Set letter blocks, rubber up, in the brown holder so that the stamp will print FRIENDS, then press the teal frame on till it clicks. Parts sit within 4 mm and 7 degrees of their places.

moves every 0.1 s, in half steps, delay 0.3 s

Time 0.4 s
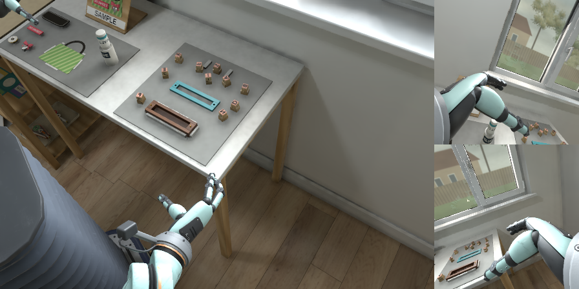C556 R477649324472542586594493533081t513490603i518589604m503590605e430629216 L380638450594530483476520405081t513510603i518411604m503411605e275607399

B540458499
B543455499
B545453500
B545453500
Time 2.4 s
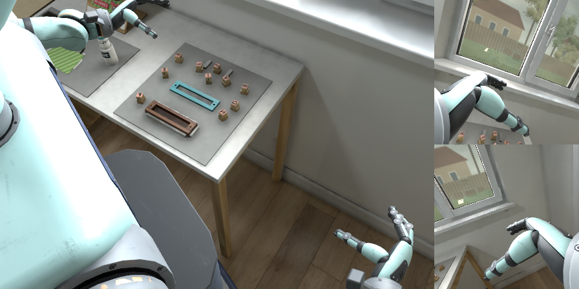C556 R552649306472542586594494533081t513490603i518589604m503590605e505629198 L456638432594530483476520405081t513510603i518411604m503411605e351607382

R500502500 L500502500
R500516500e509506496 L500514500e501512503
R501532498e516518493 L502530501e501524503
R503546499e515530495 L503544499e502536504
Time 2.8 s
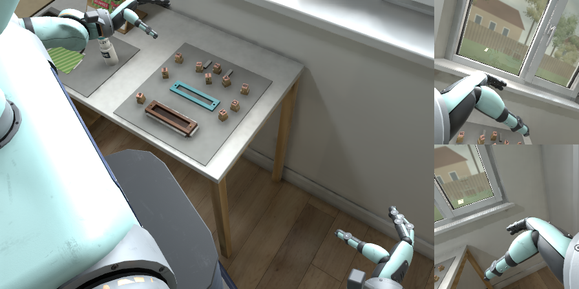C556 R552649306472542586594494533081t513490603i518589604m503590605e505629198 L456638432594530482476520405081t513510603i518411604m503411605e351607382

R502550501e514532496 L503550499e504536505
R500544500e509532496 L500544500e502534504
R501536498e506534497 L500536500e501532503
R500530500e505536499 L500532500e501530503
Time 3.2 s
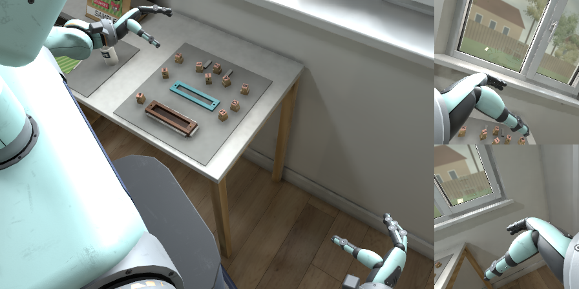C556 R553658306472542586594494533081t513490603i518589604m503590605e507633197 L456647432594531482476520405081t513510603i518411604m503411605e351612383

R500520500e504534498 L498520499e500524500
Re502516497 Le498510499
L501496498
hold
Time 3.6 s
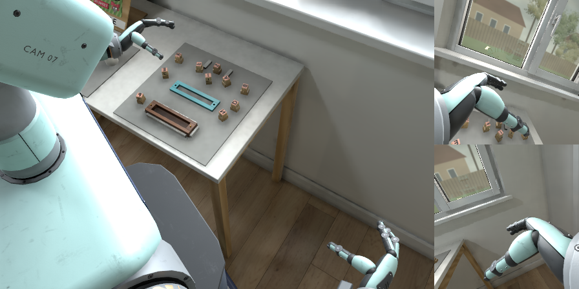C556 R553667306472542586594494533081t513490603i518589604m503590605e509640196 L456655432594531483476520405081t513510603i518411604m503411605e352620384

R498498499
hold
hold
L500498500i499500500m500508500
